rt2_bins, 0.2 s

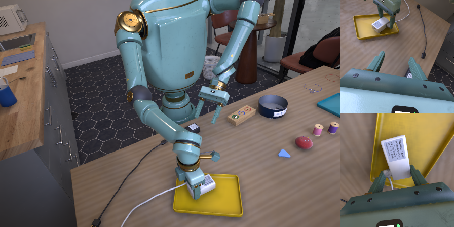R 569 -372 26, 0 1 -100, 97 -25 0, 64. L 429 -166 139, 20 -71 -67, -96 -27 0, 66. Camera 913 -635 668, -68 43 -59, 60 79 -11

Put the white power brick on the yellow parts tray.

0 128 128 128 128 128 128 75 128 128 128 128 128 128 102
